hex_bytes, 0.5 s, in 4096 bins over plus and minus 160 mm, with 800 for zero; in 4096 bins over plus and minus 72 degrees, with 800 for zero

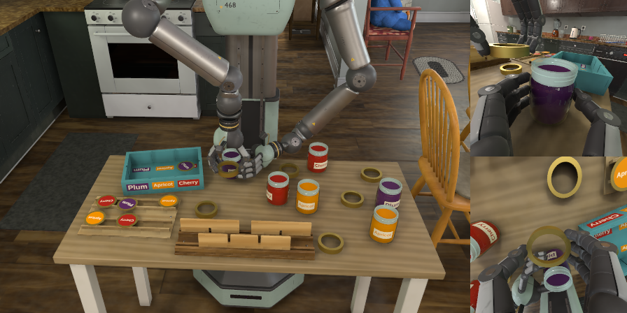R -34 796 1153, -4 100 1, -97 -4 24, 65, tips 0 -41 144, 23 33 146, 0 41 147, -23 34 146. L -14 857 1253, -89 8 -45, -46 -1 89, 65, tips 0 46 145, 23 -36 146, 0 -37 146, -23 -37 146. Base. Camera 1703, -1 55 84, 100 2 0

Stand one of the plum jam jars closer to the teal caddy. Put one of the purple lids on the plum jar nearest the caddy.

94973EBDE7FC80382A9B48008008008008008008008008008008008008007FD7FD800800800997800800800800800800800800800800800800800800800
